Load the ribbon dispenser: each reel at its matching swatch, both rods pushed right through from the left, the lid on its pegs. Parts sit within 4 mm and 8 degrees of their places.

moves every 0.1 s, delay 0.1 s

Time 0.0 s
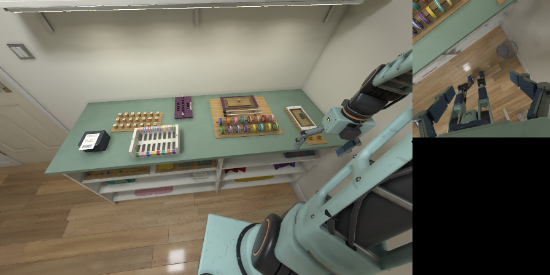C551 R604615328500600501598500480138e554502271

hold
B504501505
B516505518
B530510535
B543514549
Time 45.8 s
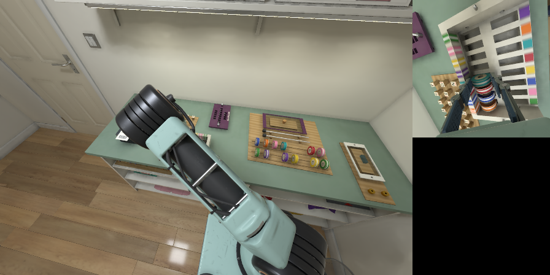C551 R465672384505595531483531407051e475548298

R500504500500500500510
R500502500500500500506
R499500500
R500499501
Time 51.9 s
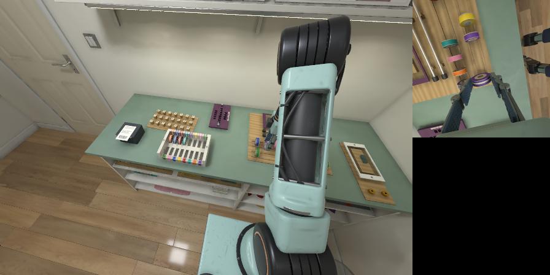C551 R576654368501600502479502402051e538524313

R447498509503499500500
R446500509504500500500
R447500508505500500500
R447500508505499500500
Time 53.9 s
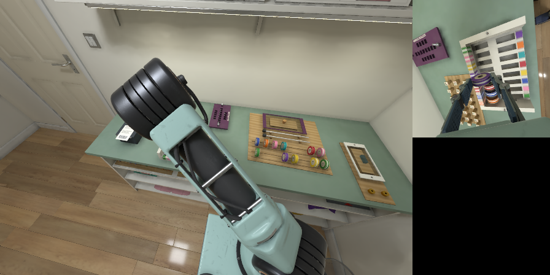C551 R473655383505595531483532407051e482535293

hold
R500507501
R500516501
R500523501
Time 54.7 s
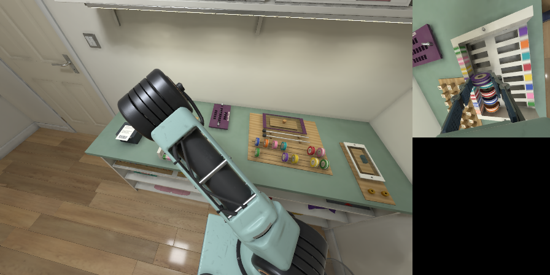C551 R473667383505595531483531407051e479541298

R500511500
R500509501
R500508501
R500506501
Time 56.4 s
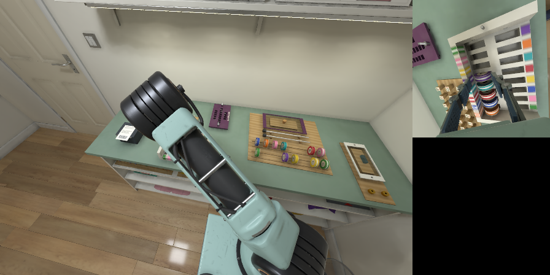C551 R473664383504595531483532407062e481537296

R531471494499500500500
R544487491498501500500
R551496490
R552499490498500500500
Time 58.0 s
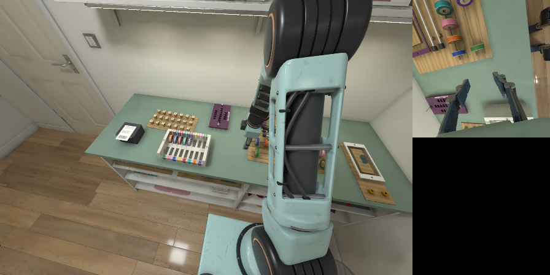C551 R557654368504598522481522404066e537516304

R552501490498501500500
R552501490498501500500
R551501490498500500500
R552501490498500500500
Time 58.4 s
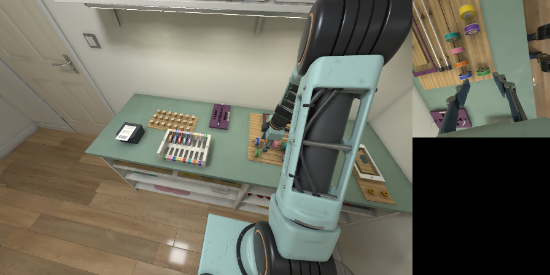C551 R581654364503598518480519404066e550518305

R551500490498500500500
R550500491498501500500
R552501491498501500500
R551501491498500500500
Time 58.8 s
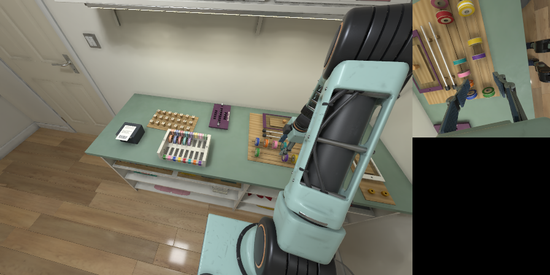C551 R603654360503599515480515403066e562522306

R551502490498500500500
R552504490
R550508490499501500500
R550512490499501500500
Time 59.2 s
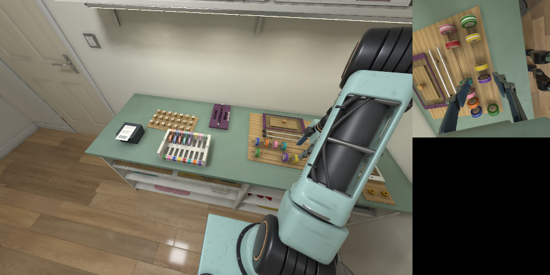C551 R626656356502599513480513403066e575529308

R546516492499500500500
R542518492499500499500
R532517494
R522513496
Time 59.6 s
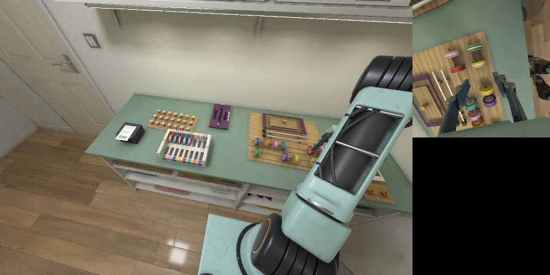C551 R646663353502599510479510403066e587540309

R511507498
hold
hold
R499499500500500500500
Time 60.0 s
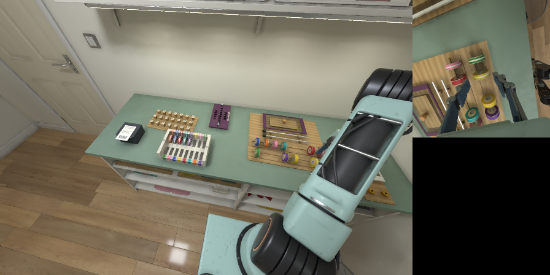C551 R650665352502599511479511403066e589542309

R500500500
hold
R500501500
R501508502
R502517503
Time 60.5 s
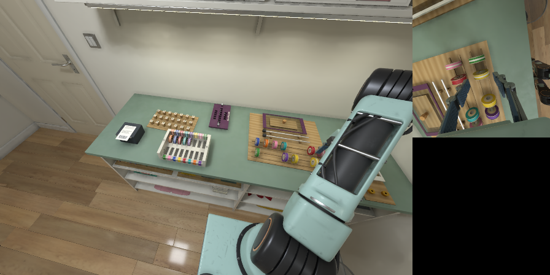C551 R650666352502599511479511403066e590543310

R502521502500499500500
R501519501
R500513500
R500507500500500500460
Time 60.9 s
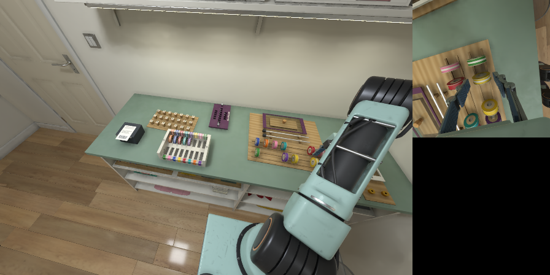C551 R651674353502599510480511403066e592549311

R500502500500500500460
R500500500500500500460
R500499500500500500460
R500499500500500500490
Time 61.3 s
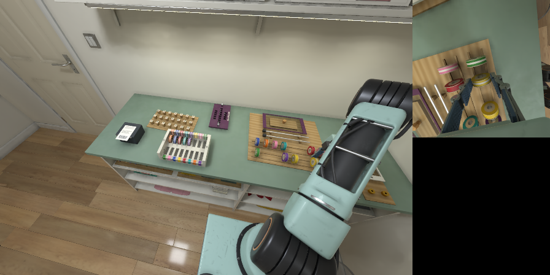C551 R651675353502599510480510403051e592549311

R500499500500500500490
R500500500500500500490
hold
hold
R500485500
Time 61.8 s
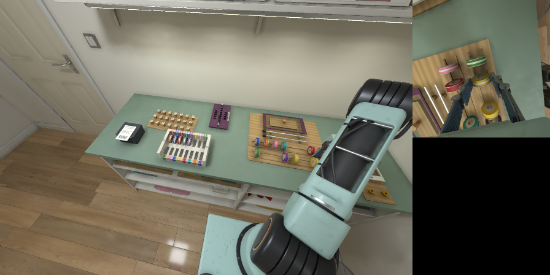C551 R651675353502599510480510403051e592549311

R499468500
R492457501
R483456503
R469465506500500500500
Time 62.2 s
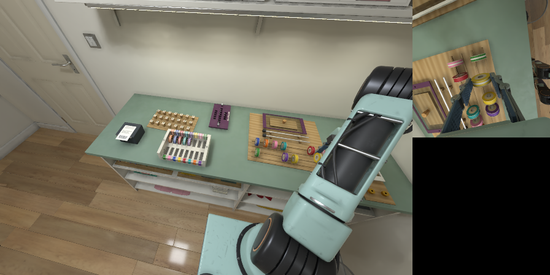C551 R647658353502599511480511403051e585537308

R456479508
R449491509501500500500
R447497510
R447500510501500500500
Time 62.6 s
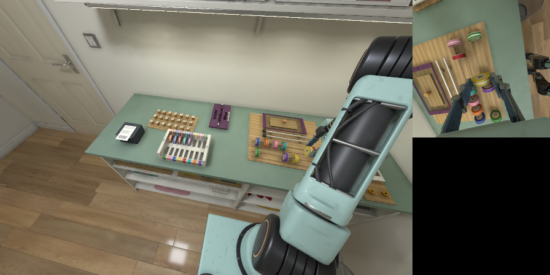C551 R626653357503599513480513403051e572526307

R448500510502500500500
R447500509
R448500509502499500500
R447500510
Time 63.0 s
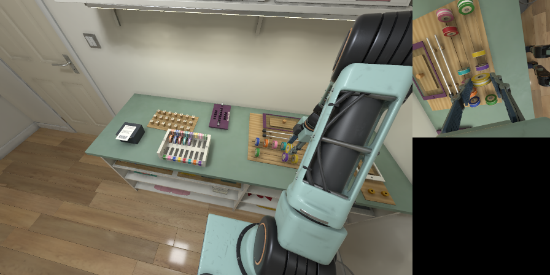C551 R602653361503599515480516403051e559520305

R447500510502500501500
R447500510502500501500
R448500509502499500500
R447500509502499500500
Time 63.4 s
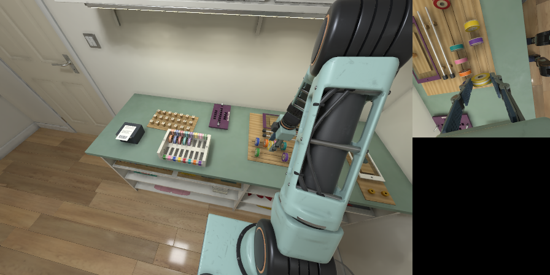C551 R579653365503598518481519404051e547517304

R448500510502500500500
R448500510502500500500
R447500509502499500500
R447500510503499500500
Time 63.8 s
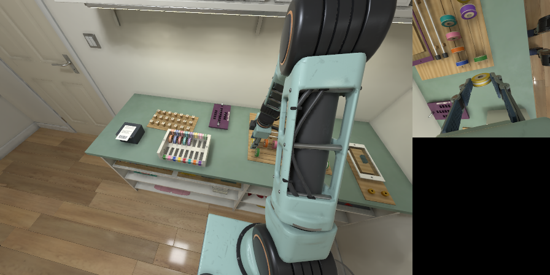C551 R556653369504598522482522404051e534516303

R447500510503500500500
R448501509502500500500
R448500509502500500500
R448500510502500500500
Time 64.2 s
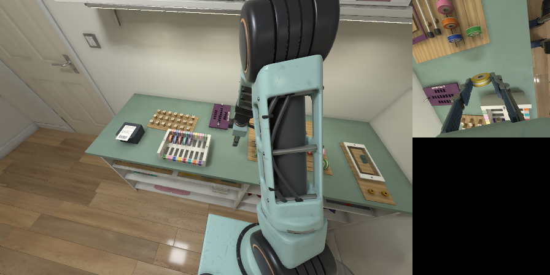C551 R532653372504597525482525405051e519517301

R447500510502499500500
R447501510502499499500
R448500510503500499500
R448501510503500500500
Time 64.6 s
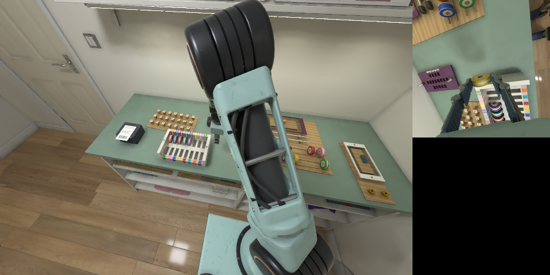C551 R509653377505596528482528406051e503522298

R447502510
R450503510502499500500
R456504508
R465504506
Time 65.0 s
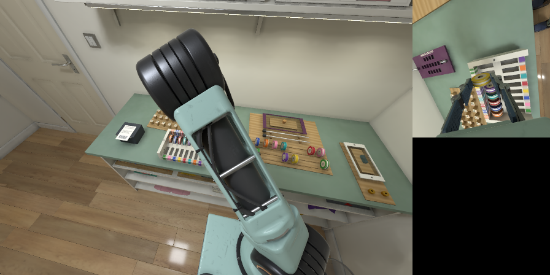C551 R487654380505595530483530406051e489529295

R476504505501500500500
R488502503
R496501500
hold
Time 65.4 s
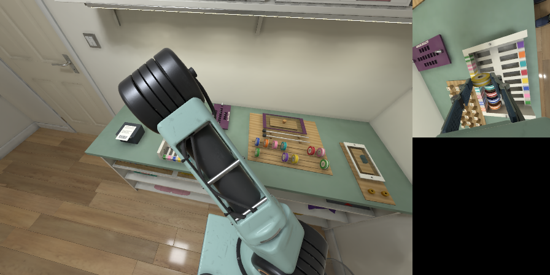C551 R480655381505595531483531407051e485532294

hold
R501507500
R501516500
R500522500
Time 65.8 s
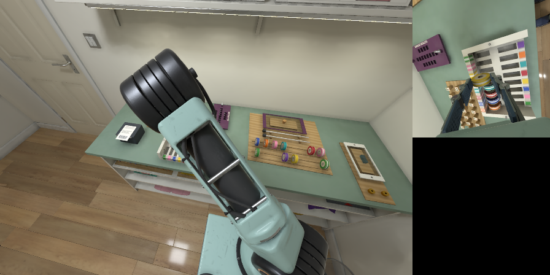C551 R480659381505595531483531406051e485533296

R500524500
R500520500
R500515500
R500512500
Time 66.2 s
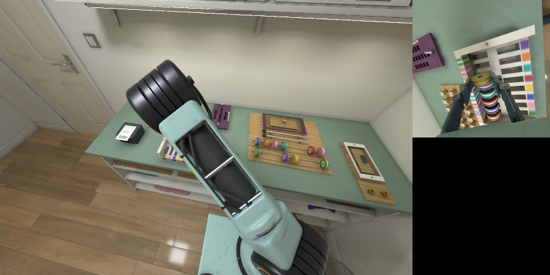C551 R480668381505595531483531407051e483538300

R500511500
R500509501
R500508501
R501507500
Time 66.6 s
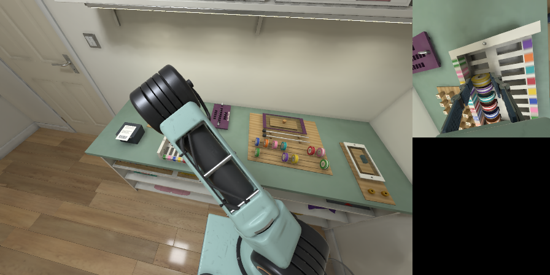C551 R480672382505595531483531407051e483541302

R501505500500500500510
R500501500500500500505
hold
hold
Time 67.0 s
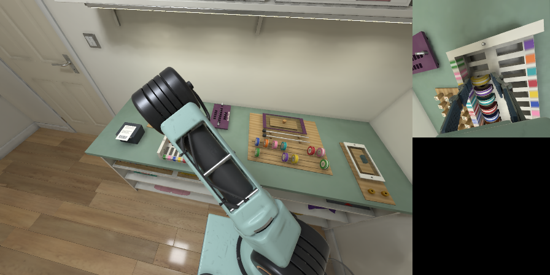C551 R480673382505595531483531407056e483542302

hold
hold
hold
hold
R500484501
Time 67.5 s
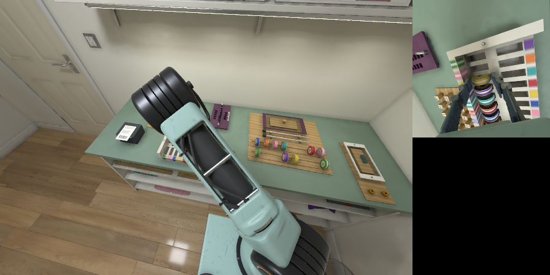C551 R480673382505595531483531407056e483542302

R501468501500500500510
R509458499
R519458498
R534471497
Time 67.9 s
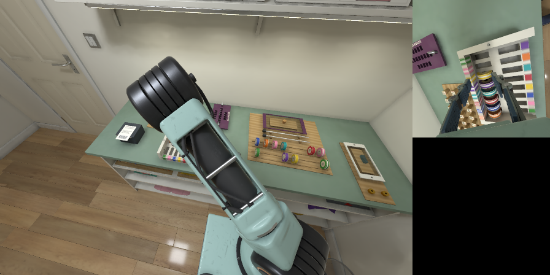C551 R483659382504595531483531407066e488531296

R548487496
R554497496499501500500
R555500495
R553501495499500500500
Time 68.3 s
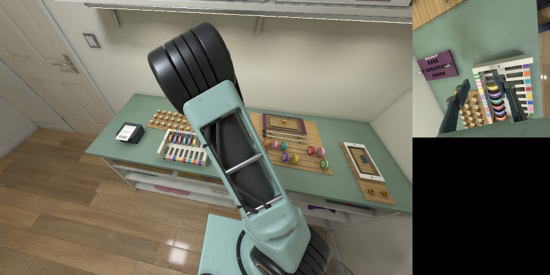C551 R504653380504595531482531407066e501523299

R553501495499500500500
R554501495
R554501495499500500500
R554500496499501500500
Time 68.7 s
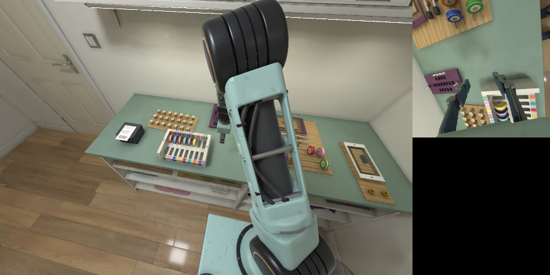C551 R528654378504595530482530406066e518519303

R554500496499501500500
R553500496499500500500
R555501495499500500500
R555501495
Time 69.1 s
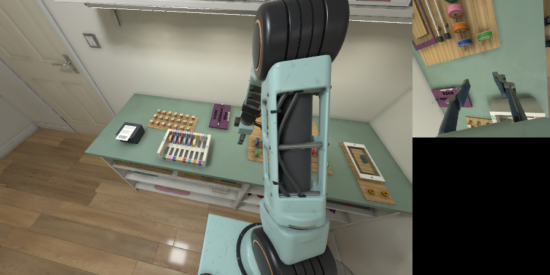C551 R552654377505596529482529406066e535518306

R554500495499501500500
R553500495
R554501495499500500500
R555501496
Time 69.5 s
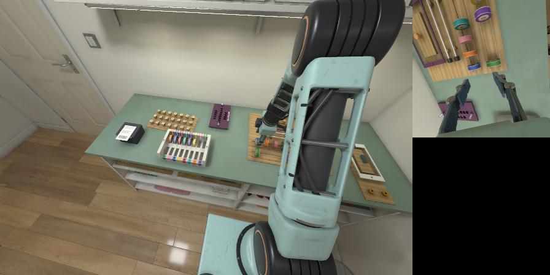C551 R576654375505596527481528406066e550519307

R554501496499501500500
R554501495
R553501495
R555501495
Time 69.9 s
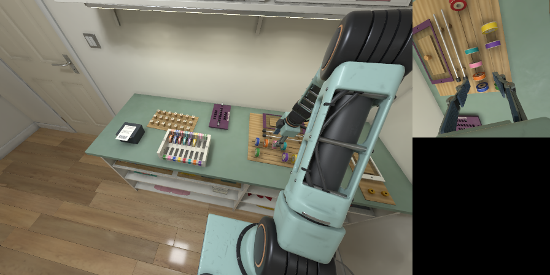C551 R600654373505596526481526406066e564523307

R554500496499500500500
R554500496
R554501496
R554502495500501499500
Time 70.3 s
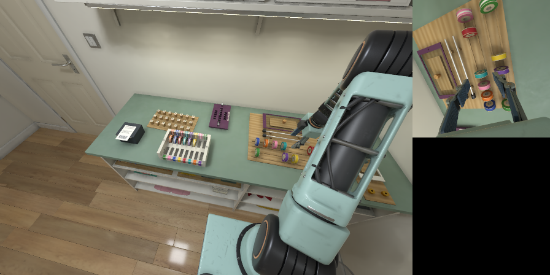C551 R624654372504597525481525405066e577530308

R554504495
R554507496500501500500
R553512496
R550516496
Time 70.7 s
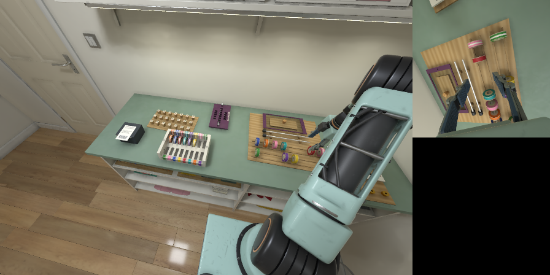C551 R648657370504597524480524405066e590542308

R544518496500500499500
R534516497
R524513498
R512507499
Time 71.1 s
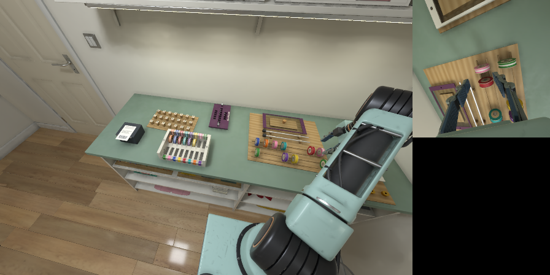C551 R665664369504597523480524405066e600556308

hold
R500500501
hold
R500502500
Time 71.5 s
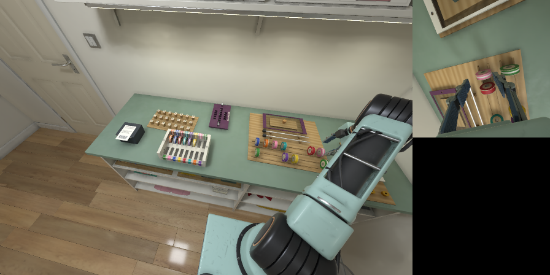C551 R667665369505597524480524405066e600556308

R499509500
R499517501
R500520501500499500500
R500519501
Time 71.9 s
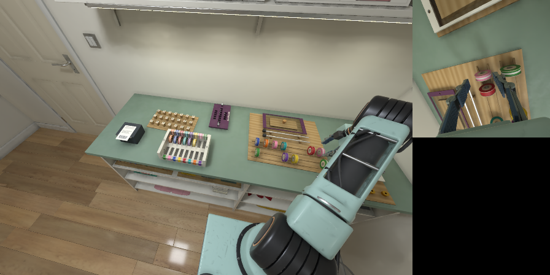C551 R667670369505597524480524405066e601560309

R500513500
R500507500500500500460
R500502500500500500460
R500500500500500500460
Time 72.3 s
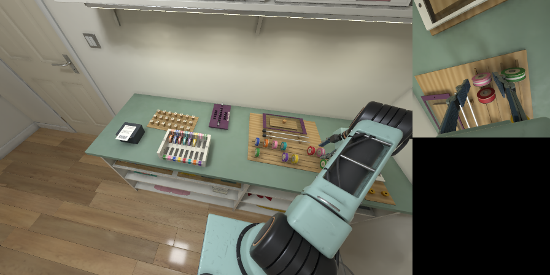C551 R667675369505597524481524405061e602563309

R500499500500500500460
R500499500500500500490
R500499500500500500490
R500500500500500500490
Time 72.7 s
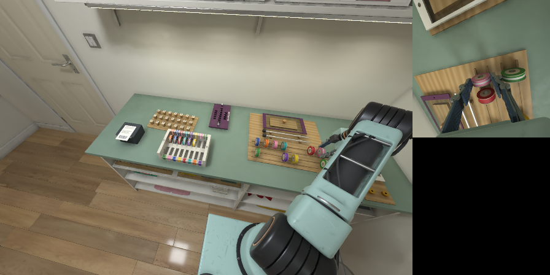C551 R667675369505597524481524405052e602563309

hold
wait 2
R500485500
R499469500
R493457500
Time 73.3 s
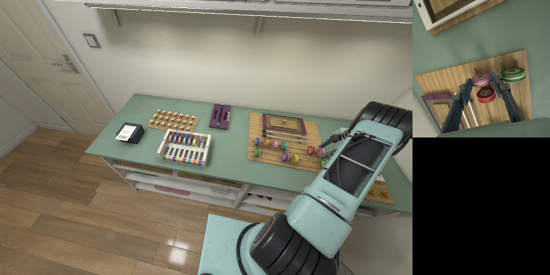C551 R667671369505597524481525405052e600558308

R484457501
R470465503
R457478504
R450490504500500500500
